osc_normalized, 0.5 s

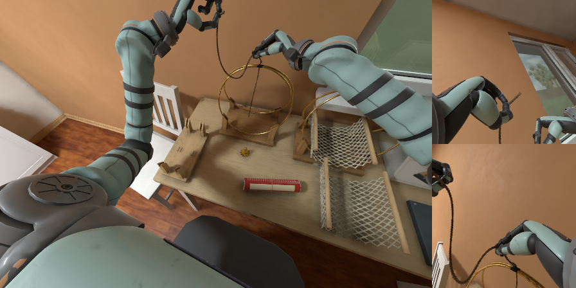R 606 123 1127, 7 81 -58, 84 27 48, 0, tips 13 37 105, 19 43 106, 4 39 106. L 533 202 1237, 53 -78 -32, -51 0 -86, 0, tips 15 -33 91, 16 -43 92, 5 -38 53. Base. Head 24 49. Camera 131 33 1353, 50 27 -83, 40 -91 -5

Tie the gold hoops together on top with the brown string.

[-0.164, -0.027, -0.085, -0.405, -0.288, 0.254, 1.00, 0.000, 0.000, 0.000, 0.000, 0.000, 0.000, 0.000, 0.000, 0.000, 0.061, 0.141, -0.718, -0.027, 0.246, 0.154, 1.00, 0.000, 0.000, 0.000, 0.000, 0.000, 0.000, 0.000, 0.000, 0.000, 0.000, 0.000, 0.000, 0.000, 0.000]
